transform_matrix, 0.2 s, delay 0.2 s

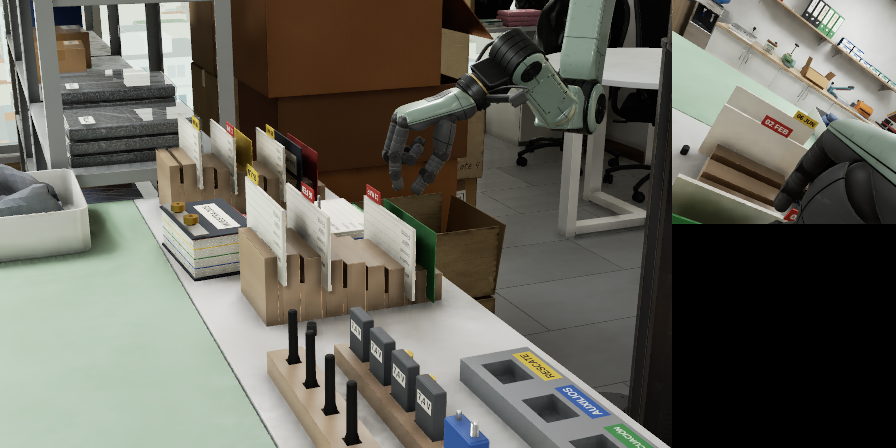R 407 478 177, 23 13 -96, 93 26 26, 3, tips 19 40 149, 21 72 150, 8 53 89, -13 48 80. Base. Camera 286 1945 583, 15 -94 -31, -99 -16 -1
matrix: -0.285 0.930 0.233 0.407 0.957 0.262 0.126 0.478 0.056 0.259 -0.964 0.177; gripper: 0.003; thumb: 0.019 0.040 0.149; index: 0.021 0.072 0.150; middle: 0.008 0.053 0.089; ring: -0.013 0.048 0.080
base: 0.000 0.000 0.000

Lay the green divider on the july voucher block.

matrix: -0.267 0.943 0.199 0.402 0.963 0.252 0.099 0.481 0.043 0.218 -0.975 0.125; index: 0.021 0.071 0.150
